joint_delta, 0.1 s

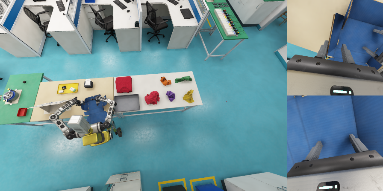R joints 86 28 -101 82 -75 57 -43, 494 -36 18, -1 42 -91, 100 2 0, 84. L joints 115 29 -118 91 -69 76 -124, 478 140 131, 1 2 -100, 3 -100 -2, 40. Torso joints 344. Base. Camera -150 -611 1682, 32 -13 -94, -28 -96 4

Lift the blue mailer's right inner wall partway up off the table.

R490495490493489488509499 L529545514566514507521499 T499 B500500500
